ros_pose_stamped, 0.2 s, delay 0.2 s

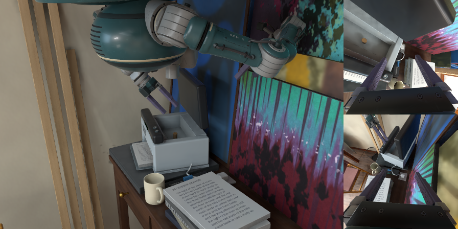R 369 -42 481, -18 64 -75, 98 16 -10, 80. L 191 221 310, 56 -36 -75, 23 -80 56, 80. Camera -378 -947 796, 41 83 -37, 89 -45 -3
right_pose: {position: {x: 0.3687, y: -0.0415, z: 0.4809}, orientation: {x: -0.620, y: -0.701, z: -0.191, w: 0.297}}
right_gripper: {position: 0.0800}
left_pose: {position: {x: 0.1913, y: 0.2214, z: 0.3097}, orientation: {x: 0.914, y: 0.194, z: 0.252, w: 0.251}}
left_gripper: {position: 0.0800}

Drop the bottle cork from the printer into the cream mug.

right_pose: {position: {x: 0.3687, y: -0.0416, z: 0.4595}, orientation: {x: -0.620, y: -0.701, z: -0.192, w: 0.297}}
left_pose: {position: {x: 0.1914, y: 0.2214, z: 0.2884}, orientation: {x: 0.914, y: 0.194, z: 0.252, w: 0.251}}
